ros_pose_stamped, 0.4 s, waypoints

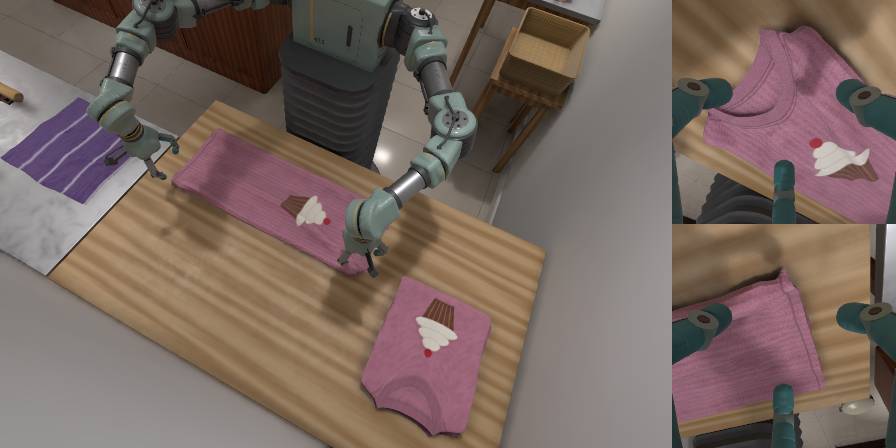R 607 -290 139, -17 -2 -99, -73 -67 14, 81, tips 0 -49 147, 42 25 147, -42 24 147. L 576 332 139, -17 -2 -99, 94 -31 -15, 81, tips 0 49 146, 42 -24 147, -42 -24 147. Base. Camera 963 391 1003, -43 -15 -89, -45 89 7
right_pose: {position: {x: 0.6075, y: -0.2905, z: 0.1387}, orientation: {x: 0.911, y: -0.404, z: -0.074, w: 0.044}}
right_gripper: {position: 0.0814}
right_thumb: {thumb_x: 0.0000, thumb_y: -0.0486, thumb_z: 0.1465}
right_index: {index_x: 0.0422, index_y: 0.0247, index_z: 0.1468}
right_middle: {middle_x: -0.0424, middle_y: 0.0239, middle_z: 0.1470}
left_pose: {position: {x: 0.5762, y: 0.3321, z: 0.1385}, orientation: {x: -0.806, y: -0.586, z: 0.072, w: 0.043}}
left_gripper: {position: 0.0810}
left_thumb: {thumb_x: 0.0000, thumb_y: 0.0485, thumb_z: 0.1464}
left_index: {index_x: 0.0422, index_y: -0.0239, index_z: 0.1469}
left_middle: {middle_x: -0.0422, middle_y: -0.0241, middle_z: 0.1468}
base: {forward: 0.0000, left: 0.0000, turn_left: 0.000}

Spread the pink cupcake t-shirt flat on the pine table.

right_pose: {position: {x: 0.6097, y: -0.1803, z: 0.1306}, orientation: {x: 0.982, y: -0.179, z: -0.050, w: 0.030}}
right_gripper: {position: 0.0820}
right_thumb: {thumb_x: 0.0000, thumb_y: -0.0489, thumb_z: 0.1466}
right_index: {index_x: 0.0426, index_y: 0.0250, index_z: 0.1468}
right_middle: {middle_x: -0.0429, middle_y: 0.0241, middle_z: 0.1470}
left_pose: {position: {x: 0.4935, y: 0.2240, z: 0.1297}, orientation: {x: -0.646, y: -0.762, z: 0.050, w: 0.027}}
left_gripper: {position: 0.0817}
left_thumb: {thumb_x: 0.0000, thumb_y: 0.0488, thumb_z: 0.1464}
left_index: {index_x: 0.0427, index_y: -0.0241, index_z: 0.1469}
left_middle: {middle_x: -0.0429, middle_y: -0.0243, middle_z: 0.1466}
base: {forward: -0.0002, left: 0.0000, turn_left: 0.000}
